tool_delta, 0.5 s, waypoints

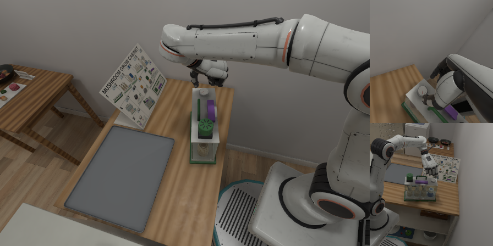R 74 487 552, -5 97 23, 94 -3 33, 41, tips 20 22 176, 21 106 178, 9 62 105, -14 57 94, -30 55 85. Base. Camera 791, -3 82 57, 100 4 0

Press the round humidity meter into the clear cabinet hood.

R452524427503530500519t501489500i500516500m500500500r500500500l500500500
